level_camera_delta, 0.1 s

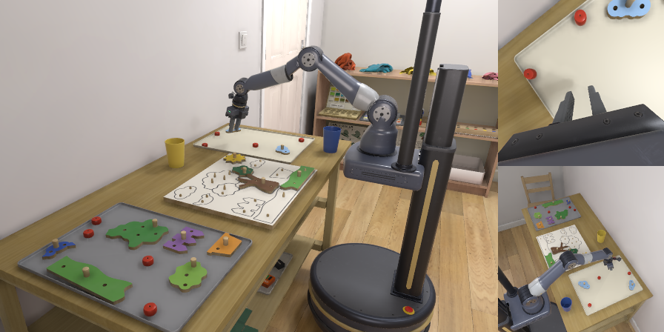R -70 544 1753, -20 96 18, 67 0 74, 29. Base. Camera 1449, 0 39 92, 100 -1 0

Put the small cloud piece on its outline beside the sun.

R496500567506510506500 B500500500
